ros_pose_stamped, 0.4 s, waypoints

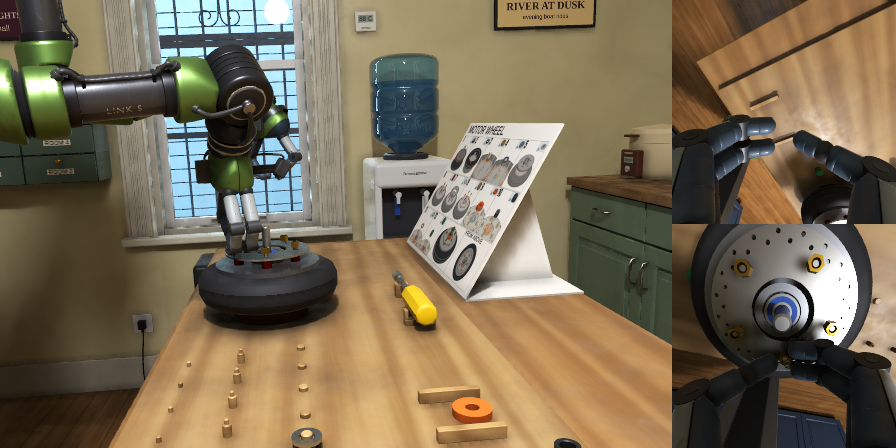R 404 -23 108, 1 -1 -100, 35 -94 1, 10, tips 0 -14 130, 12 12 130, -12 13 131. L 445 361 169, 0 0 -100, 87 -49 0, 16, tips 0 17 129, 12 -16 131, -12 -15 131. Base. Camera 486 -800 284, 7 98 -18, 100 -8 -4
right_pose: {position: {x: 0.4037, y: -0.0234, z: 0.1075}, orientation: {x: 0.984, y: 0.176, z: 0.004, w: 0.004}}
right_gripper: {position: 0.0100}
right_thumb: {thumb_x: 0.0000, thumb_y: -0.0143, thumb_z: 0.1295}
right_index: {index_x: 0.0115, index_y: 0.0125, index_z: 0.1305}
right_middle: {middle_x: -0.0115, middle_y: 0.0130, middle_z: 0.1308}
left_pose: {position: {x: 0.4450, y: 0.3607, z: 0.1693}, orientation: {x: -0.862, y: -0.507, z: 0.001, w: 0.000}}
left_gripper: {position: 0.0158}
left_thumb: {thumb_x: 0.0000, thumb_y: 0.0171, thumb_z: 0.1295}
left_index: {index_x: 0.0115, index_y: -0.0161, index_z: 0.1310}
left_middle: {middle_x: -0.0115, middle_y: -0.0154, middle_z: 0.1305}
base: {forward: 0.0000, left: 0.0000, turn_left: 0.000}

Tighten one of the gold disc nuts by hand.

right_pose: {position: {x: 0.4028, y: -0.0227, z: 0.1080}, orientation: {x: 0.888, y: 0.460, z: -0.001, w: 0.001}}
right_gripper: {position: 0.0087}
right_thumb: {thumb_x: 0.0000, thumb_y: -0.0142, thumb_z: 0.1292}
right_index: {index_x: 0.0115, index_y: 0.0128, index_z: 0.1301}
right_middle: {middle_x: -0.0115, middle_y: 0.0120, middle_z: 0.1307}
left_pose: {position: {x: 0.4452, y: 0.3610, z: 0.1691}, orientation: {x: -0.862, y: -0.507, z: 0.001, w: 0.000}}
left_gripper: {position: 0.0161}
left_thumb: {thumb_x: 0.0000, thumb_y: 0.0174, thumb_z: 0.1295}
left_index: {index_x: 0.0115, index_y: -0.0160, index_z: 0.1310}
left_middle: {middle_x: -0.0115, middle_y: -0.0154, middle_z: 0.1302}
base: {forward: 0.0000, left: 0.0002, turn_left: 0.000}
